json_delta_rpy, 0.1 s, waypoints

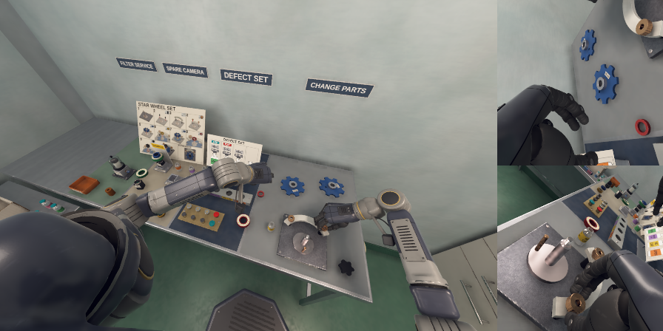R 449 -172 949, -1 11 -99, -16 98 12, 22, tips 15 28 124, 23 65 125, 7 65 125, -10 40 66, -21 39 60. L 512 117 1053, 51 25 -82, -44 90 0, 35, tips 15 -22 125, 24 -72 125, 7 -72 125, -10 -40 66, -21 -39 60. Base. Camera 109 25 1576, 65 21 -73, 31 -95 0

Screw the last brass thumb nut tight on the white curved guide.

{"right": {"position": {"x": 0.3, "y": 0.0, "z": -0.2}, "rotation": {"roll": 0.2, "pitch": 0.6, "yaw": 0.4}, "grip": 0.04, "thumb": {"thumb_x": 2.0, "thumb_y": 18.0, "thumb_z": -6.0}, "index": {"index_x": -1.0, "index_y": -9.0, "index_z": -3.0}, "middle": {"middle_x": -1.0, "middle_y": -7.0, "middle_z": -3.0}, "ring": {"ring_x": 0.0, "ring_y": 0.0, "ring_z": -3.0}, "little": {"little_x": 1.0, "little_y": 0.0, "little_z": -3.0}}, "left": {"position": {"x": 0.4, "y": 0.3, "z": -0.2}, "thumb": {"thumb_x": -0.1, "thumb_y": -0.1, "thumb_z": 0.0}, "middle": {"middle_x": 0.0, "middle_y": -0.1, "middle_z": 0.0}, "ring": {"ring_x": -0.1, "ring_y": 0.6, "ring_z": -0.8}, "little": {"little_x": 0.3, "little_y": 0.0, "little_z": 0.2}}, "base": {"forward": 0.1, "left": 0.1, "turn_left": 0.0}}
